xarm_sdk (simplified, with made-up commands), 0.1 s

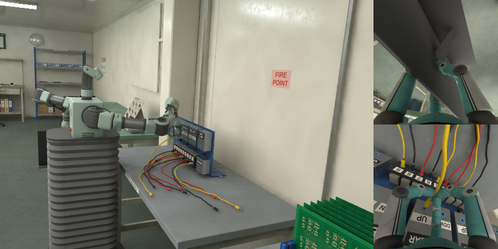R 586 -79 185, 18 -1 -98, 6 100 0, 3, tips 0 -11 133, 8 6 131, -5 6 132. L -64 678 51, -2 25 -97, 3 -97 -25, 0, tips 0 7 146, 5 -6 146, -4 -6 145. Base. Camera -171 -1944 650, 40 90 -18, 92 -39 6
right.set_servo_cartesian([585.7, -79.0, 184.7, 179.9, 10.3, 176.4])
right.set_gripper_position(21)
right.move_thumb(0.0, -11.2, 133.2)
right.move_index(8.0, 5.9, 131.3)
right.move_middle(-5.4, 6.0, 132.3)
left.set_servo_cartesian([-64.1, 677.7, 51.3, -165.3, 0.5, 2.1])
left.set_gripper_position(0)
left.move_thumb(0.0, 6.7, 146.5)
left.move_index(4.8, -6.1, 146.2)
left.move_middle(-4.1, -6.3, 145.2)
base.move(0.0, 0.0, 0.0)

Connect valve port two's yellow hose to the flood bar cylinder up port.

right.set_servo_cartesian([592.0, -79.5, 183.8, 179.9, 10.4, 176.3])
right.set_gripper_position(0)
right.move_thumb(0.0, -5.5, 129.4)
right.move_index(4.4, 3.1, 128.6)
right.move_middle(-2.2, 1.7, 129.1)
left.set_servo_cartesian([-63.9, 677.2, 54.5, -165.1, 0.4, 2.1])
left.set_gripper_position(344)
left.move_thumb(0.0, -30.7, 114.1)
left.move_index(-34.7, 19.9, 97.2)
left.move_middle(33.9, 19.7, 99.1)
